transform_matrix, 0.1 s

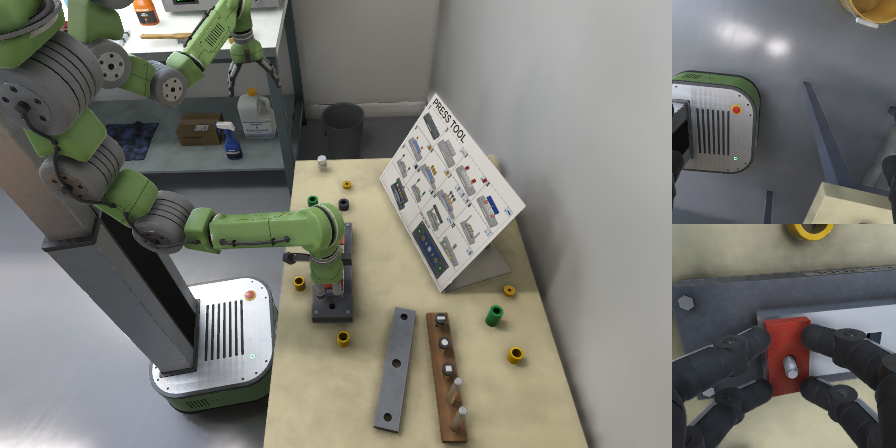R 448 -271 65, 6 14 -99, 20 97 15, 17, tips 18 -15 145, 18 18 146, -18 18 146, -18 -15 145. L 314 428 161, 0 0 -100, 100 8 0, 126, tips 18 74 147, 18 -74 147, -18 -74 147, -18 74 147. Base. Camera 417 -811 927, 6 63 -77, 99 -16 -5
right matrix: -0.979 0.196 0.058 0.448 0.202 0.969 0.138 -0.271 -0.029 0.147 -0.989 0.065; gripper: 0.017; thumb: 0.018 -0.015 0.145; index: 0.018 0.018 0.146; middle: -0.018 0.018 0.146; ring: -0.018 -0.015 0.145
left matrix: -0.080 0.997 0.003 0.314 0.997 0.080 -0.005 0.428 -0.005 0.003 -1.000 0.161; gripper: 0.126; thumb: 0.018 0.074 0.147; index: 0.018 -0.074 0.147; middle: -0.018 -0.074 0.147; ring: -0.018 0.074 0.147
base: 0.000 0.000 0.000

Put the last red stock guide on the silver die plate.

right matrix: -0.980 0.193 0.050 0.446 0.199 0.968 0.155 -0.272 -0.018 0.161 -0.987 0.060; gripper: 0.003; thumb: 0.018 -0.005 0.142; index: 0.018 0.001 0.139; middle: -0.018 0.001 0.139; ring: -0.018 -0.002 0.140
left matrix: -0.080 0.997 0.002 0.315 0.997 0.080 -0.004 0.428 -0.004 0.002 -1.000 0.162
